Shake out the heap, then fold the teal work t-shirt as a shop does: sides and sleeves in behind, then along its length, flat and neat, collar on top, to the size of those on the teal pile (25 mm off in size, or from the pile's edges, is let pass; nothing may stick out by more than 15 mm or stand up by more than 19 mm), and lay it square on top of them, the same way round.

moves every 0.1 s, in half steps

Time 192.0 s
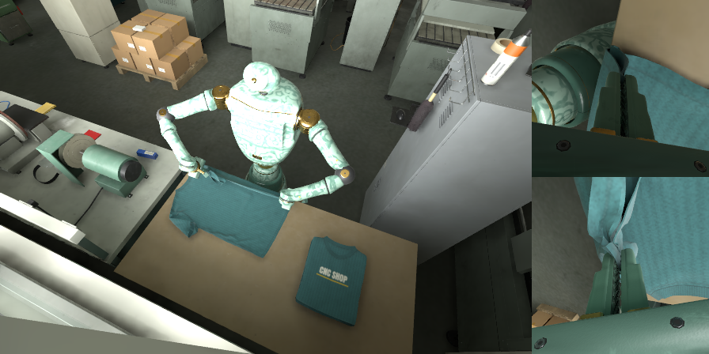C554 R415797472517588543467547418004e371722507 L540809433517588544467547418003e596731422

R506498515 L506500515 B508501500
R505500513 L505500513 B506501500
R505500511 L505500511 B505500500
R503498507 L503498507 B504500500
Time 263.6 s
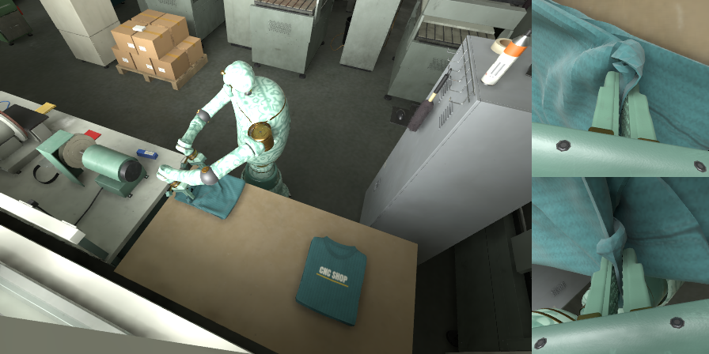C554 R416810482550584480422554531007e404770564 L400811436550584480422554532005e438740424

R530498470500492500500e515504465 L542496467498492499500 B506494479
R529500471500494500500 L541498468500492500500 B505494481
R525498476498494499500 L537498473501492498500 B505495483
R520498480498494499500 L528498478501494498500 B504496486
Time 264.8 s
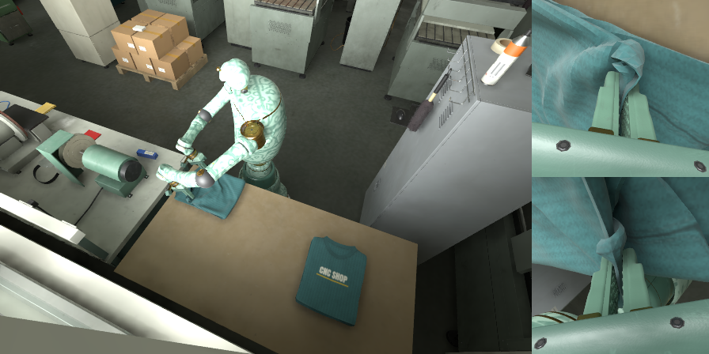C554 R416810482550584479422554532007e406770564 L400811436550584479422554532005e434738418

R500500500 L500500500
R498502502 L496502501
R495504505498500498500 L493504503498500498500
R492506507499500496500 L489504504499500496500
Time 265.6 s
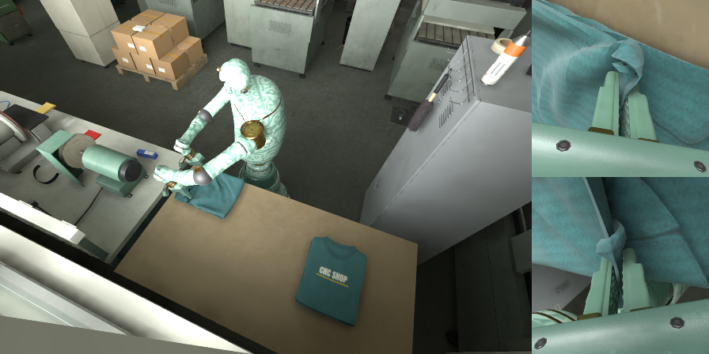C554 R413812484553582478424557531007e406770565 L396813437553582479424557531005e430740424

R493504505498500498500 L491506502498500498500
R496502501
L498500502
R502500500
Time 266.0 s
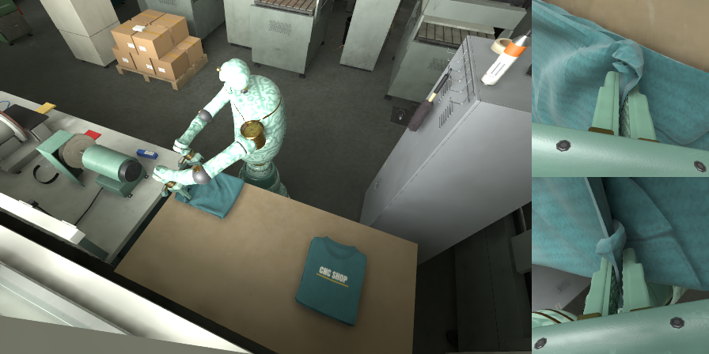C554 R412813484554581478425558530007e406770565 L395814438554581478425558531005e429741426

hold
hold
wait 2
R495498503502500502503 L496498501501500504510
R489496506505500507513 L491496504503500507515
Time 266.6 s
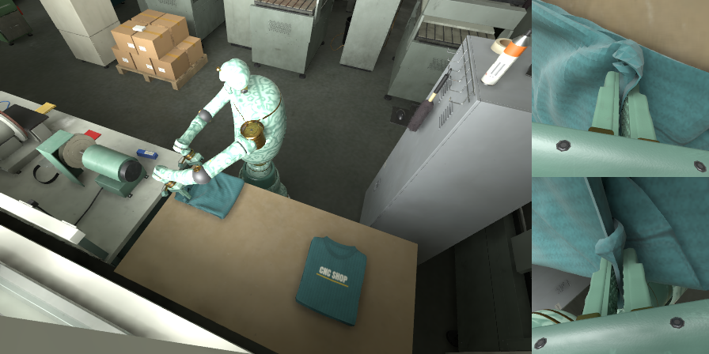C554 R411813484553582478424558531009e406770565 L394814438553582479424557531015e429741426

R489496506504500511500 L489494506504500509500
R489496506504500511511 L489494506504500511510
R489494506504500509500 L489496504504500511500
R489496506504500509510 L489496504504500509510
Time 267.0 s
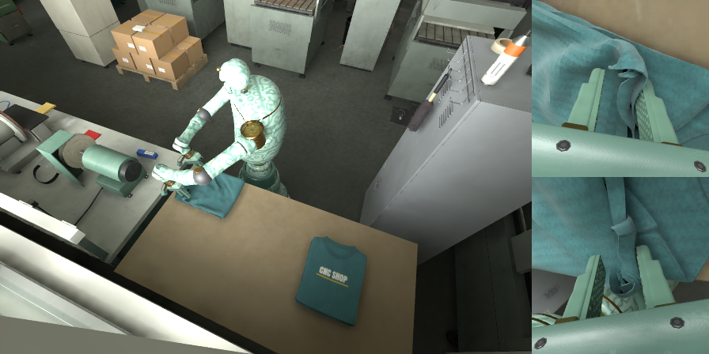C554 R409812486547586481420551532031e404768565 L392813439547586481420550533030e430740424

R489496506504500511500 L487496505504500511500
R487496505504500511509 L489496506504500511510
R489496506504500509500 L489496506504500509500
R489496506506500510500 L489496506504498509500
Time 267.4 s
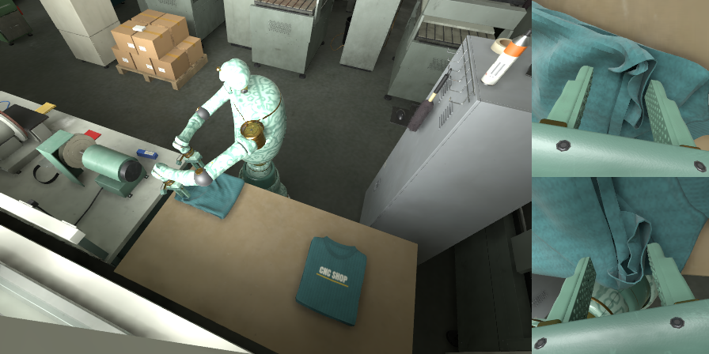C554 R406812487540590483417544534050e403767566 L389812440540590484417543534050e431740422

R489498506504500509500 L489498504502500509500
R489498506503498507500 L489498506503500507500
R484498509504498509500 L484500507504500509500
R477500509505500513500 L479500510505500513500
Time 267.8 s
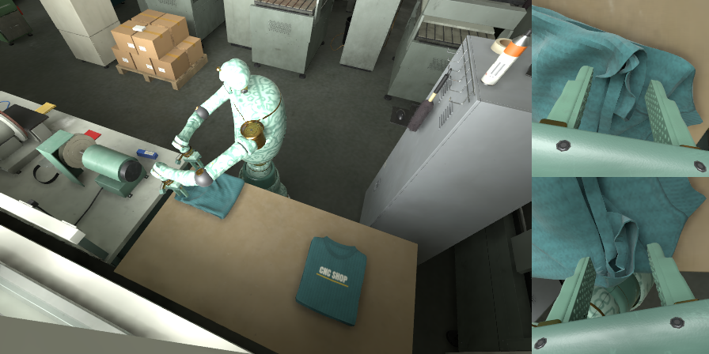C554 R403811488534593487414537535050e401765566 L386812441534593486414537535050e432740422

R477500509507500516500 L477500509505500515500
R479500510506500518500 L480500508506500518500
R482500508508500520500 L482500506508500520500
R489500506508500518500 L487498505508500520500
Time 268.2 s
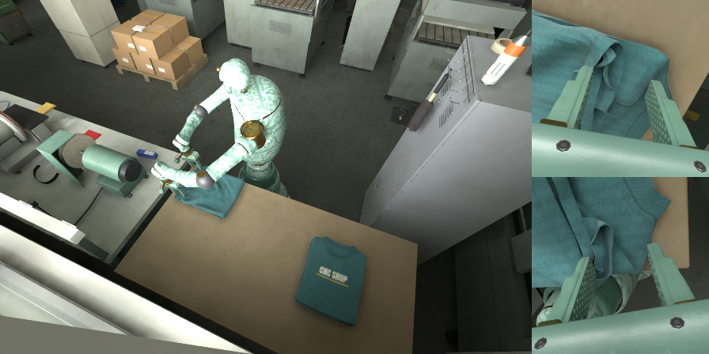C554 R398812490521597491410523536050e400763566 L381812443522597491410524537050e434741419

R496492501506500518500 L493490503506500518500
R502482500507500516500 L502482500507500516500
R511464496507500516500 L508466500507500516500
R518452494505500513500 L513452499505500515500
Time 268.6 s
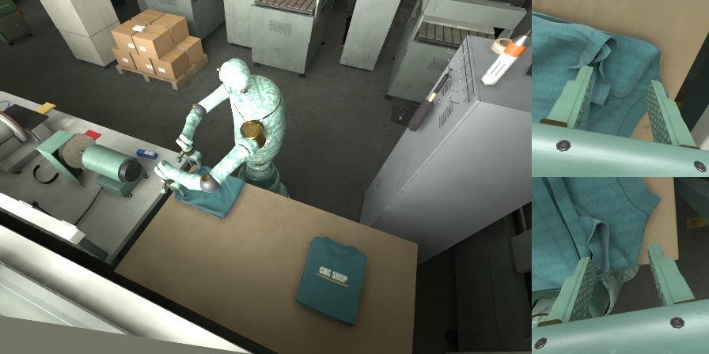C554 R398808490509600496408510537050e398759564 L381808444509599496408510538050e440740413

R520446492506500511500 L515444497505500513500
R522448493506500511500 L517446498504500511500
R518462492e496474483 L515462497503500507500
R513476495501500504500e501488488 L509474498503500505500
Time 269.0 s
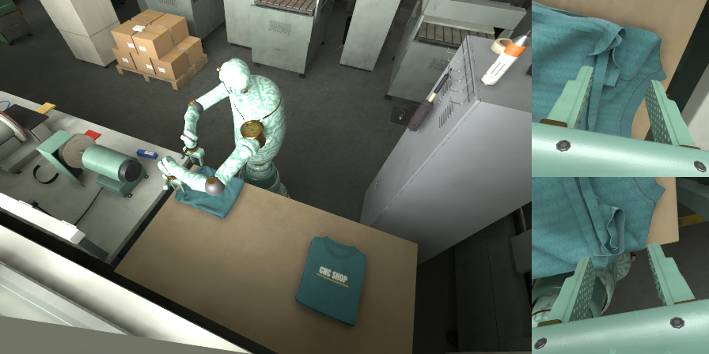C554 R402797488501600499407501537050e396751561 L384798443500600499407501538050e447735407

R504488499502500502500 L504488499
R502496500 L502496500
hold
hold
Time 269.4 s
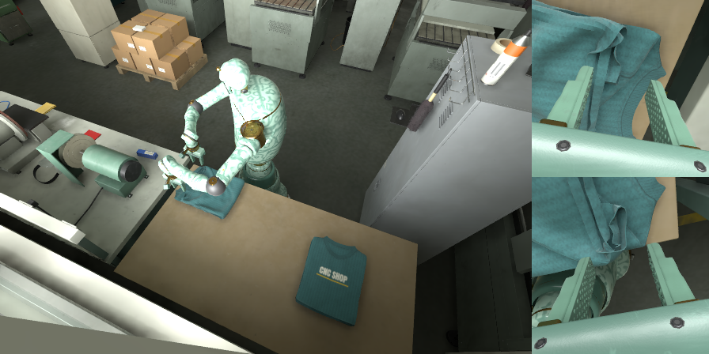C554 R403796488500600500407500537050e396750560 L384796443500600500407500538050e448735406

R505500495498500500497 L508500500500500498497
R513502488496500499487 L518502500501500496487
R523506478492500498500 L531506501504500493500
R529508470490500498488 L541508501506500491487
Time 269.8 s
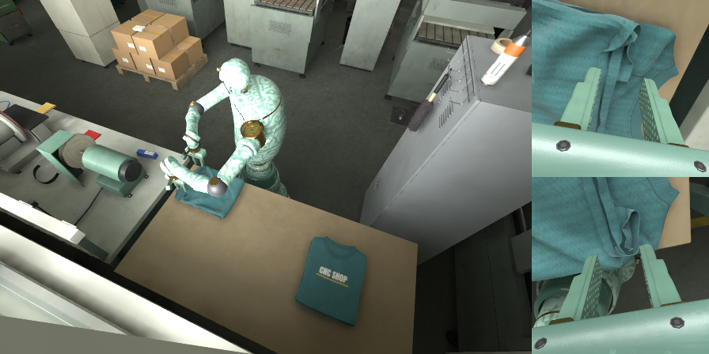C554 R406797484501600496407502537025e397752559 L389797443504600502407503538025e450735405

R534512465487500495500 L549514499506500489500
R535518463485500495487 L551518499507500487487
R530524468484500497500 L545522502509500486500
R524526475484500497495 L536524504509500486496
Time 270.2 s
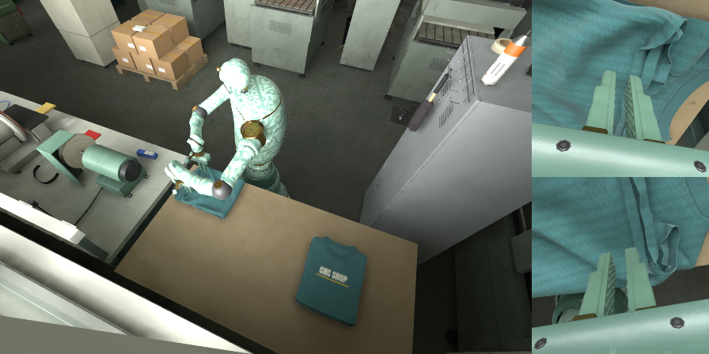C554 R412801478504599487407509537012e402758556 L398801443512599507408508538011e455736403

R516528481486500497500 L524528503507500487500
R507530487488500497500 L513532505505500489500
R502534492 L507536506
R501538496 L503538503
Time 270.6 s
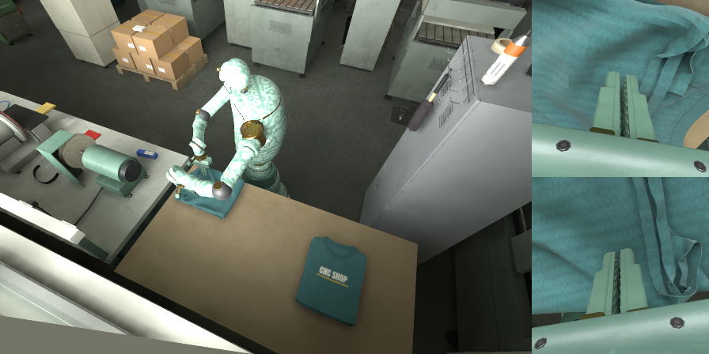C554 R414809474506598479408513536003e405764557 L402809443520597511409514538004e455739403

R500540498 L502540502
R500538500e516526503 L502536502
R500528500 L502526500
R500516502 L500516500
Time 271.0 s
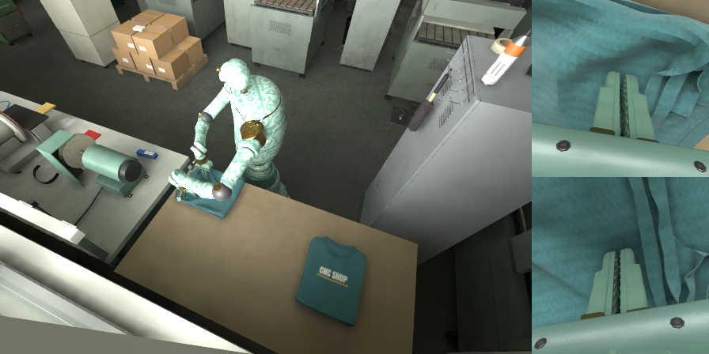C554 R414816474506598479408513536003e408769558 L402816444520597511409514538004e454743405

R495506503 L495506503500500500497
R490502506 L490502506
R487500505 L487500505
R486498507 L487498505500500502509
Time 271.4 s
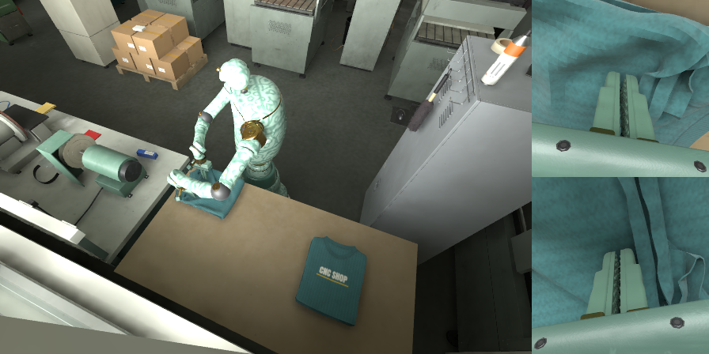C554 R412817475506598479408513536003e408769559 L400817445520597511409514538004e452744406

R486498507 L486498507
R486498507 L486498507
R487498505 L487498505
R489498506 L487496505
